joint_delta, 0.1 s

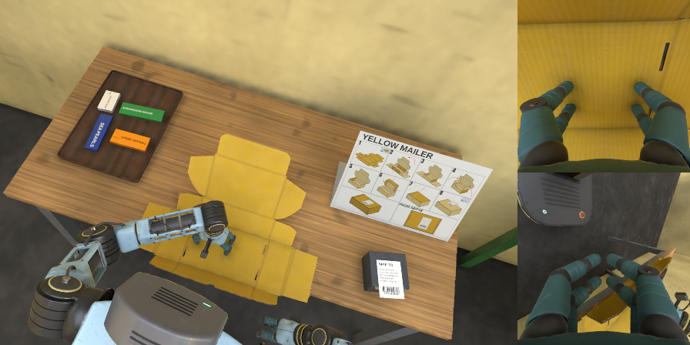R joints 59 89 -117 131 104 -23 -86, 219 -183 831, 0 68 -74, -7 74 67, 7, tips 19 -11 131, 19 11 131, -19 11 131, -19 -11 131. L joints 38 18 -62 92 41 -96 -32, 421 46 816, 0 0 -100, 2 100 0, 82, tips 18 49 131, 19 -49 131, -19 -50 131, -19 50 131. Torso joints 742. Base. Camera 20 -93 2085, 48 6 -88, 30 -95 10

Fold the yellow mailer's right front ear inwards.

R493514500469648491388501t500500500i500500500m500501500r500500500 L494503496499497509498501t501501500i500500500m500500500r500500500 B500500500
